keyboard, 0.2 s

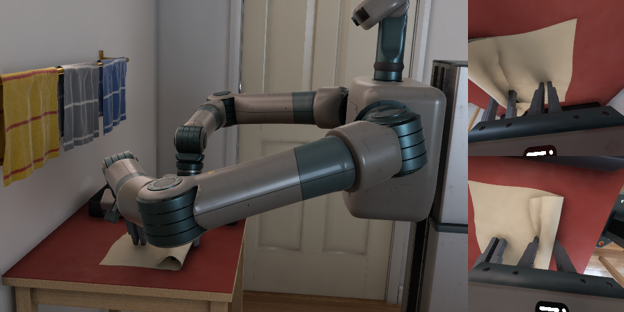R -104 523 1265, -1 99 -14, 99 0 -11, 39. L -223 522 1259, 6 85 53, -99 0 11, 8. Base. Camera 539, 1 23 97, 100 -3 0

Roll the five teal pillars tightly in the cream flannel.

R> d1 x3
